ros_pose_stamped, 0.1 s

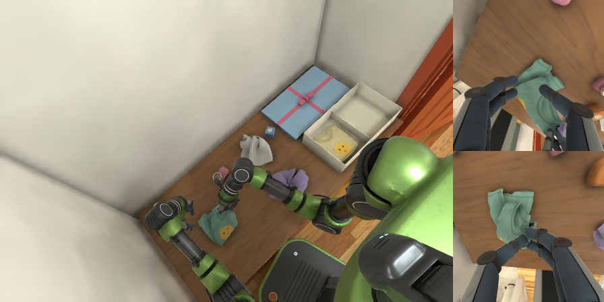R 474 -75 145, 4 16 -99, -25 -95 -17, 0, tips 0 -9 145, 12 3 147, -12 3 146. L 579 52 154, -19 5 -98, 39 -91 -12, 34, tips 0 26 145, 12 -25 147, -12 -25 146. Base. Camera 185 80 1257, 35 -29 -89, -83 -54 -15
right_pose: {position: {x: 0.4737, y: -0.0752, z: 0.1453}, orientation: {x: -0.988, y: 0.128, z: -0.009, w: 0.084}}
right_gripper: {position: 0.0000}
right_thumb: {thumb_x: 0.0000, thumb_y: -0.0093, thumb_z: 0.1451}
right_index: {index_x: 0.0115, index_y: 0.0033, index_z: 0.1470}
right_middle: {middle_x: -0.0115, middle_y: 0.0030, middle_z: 0.1461}
left_pose: {position: {x: 0.5788, y: 0.0516, z: 0.1541}, orientation: {x: -0.975, y: -0.202, z: 0.087, w: 0.044}}
left_gripper: {position: 0.0340}
left_thumb: {thumb_x: 0.0000, thumb_y: 0.0261, thumb_z: 0.1454}
left_index: {index_x: 0.0115, index_y: -0.0250, index_z: 0.1466}
left_middle: {middle_x: -0.0115, middle_y: -0.0250, middle_z: 0.1464}
base: {forward: 0.0000, left: 0.0000, turn_left: 0.000}

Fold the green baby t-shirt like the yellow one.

right_pose: {position: {x: 0.4729, y: -0.0746, z: 0.1467}, orientation: {x: -0.988, y: 0.128, z: -0.010, w: 0.087}}
right_thumb: {thumb_x: 0.0000, thumb_y: 0.0141, thumb_z: 0.1324}
right_index: {index_x: 0.0115, index_y: -0.0150, index_z: 0.1371}
right_middle: {middle_x: -0.0115, middle_y: -0.0137, middle_z: 0.1368}
left_pose: {position: {x: 0.5789, y: 0.0513, z: 0.1569}, orientation: {x: -0.971, y: -0.213, z: 0.092, w: 0.048}}
left_thumb: {thumb_x: 0.0000, thumb_y: 0.0262, thumb_z: 0.1454}
left_index: {index_x: 0.0115, index_y: -0.0254, index_z: 0.1465}
left_middle: {middle_x: -0.0115, middle_y: -0.0251, middle_z: 0.1463}
base: {forward: 0.0000, left: 0.0002, turn_left: 0.000}
